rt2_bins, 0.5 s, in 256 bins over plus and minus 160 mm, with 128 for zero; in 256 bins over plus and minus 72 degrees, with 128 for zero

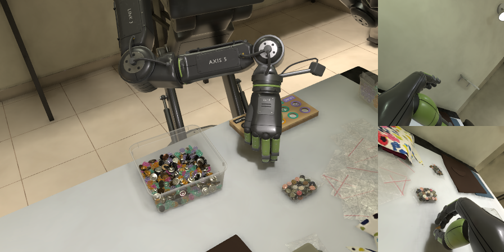R 521 -30 28, 1 -1 -100, 89 -45 1, 7, tips 15 36 123, 23 58 125, 7 57 125, -10 41 60, -21 40 55. L 545 134 389, 38 -92 -11, -91 -35 -22, 96, tips 15 12 123, 21 -106 124, 4 -106 125, -13 -107 122, -28 -104 102. Camera 1066 -311 602, -77 15 -62, 26 96 -9

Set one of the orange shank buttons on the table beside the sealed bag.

0 128 129 120 128 128 128 246 128 128 128 128 127 128 128 128 128 128 128 128 128 128 128 128 128 128 128 128 128 0 128 128 128 128 128 128 128 128 128 128 128 128 128 128 128
